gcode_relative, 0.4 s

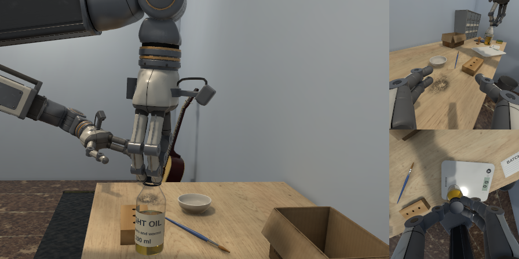R 613 -300 199, -1 -2 -100, -41 -91 2, 17, tips 0 -15 144, 12 19 146, -12 19 146. L 563 134 108, 58 -77 -26, -79 -61 1, 80, tips 0 49 145, 12 -47 146, -12 -48 147. Camera 562 -820 350, 20 97 -17, 98 -19 6

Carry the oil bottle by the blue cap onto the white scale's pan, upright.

T1 G91 G1 X-1.9 Y-37.0 Z-32.8 A0.3 B0.1 C-2.6 S1.9
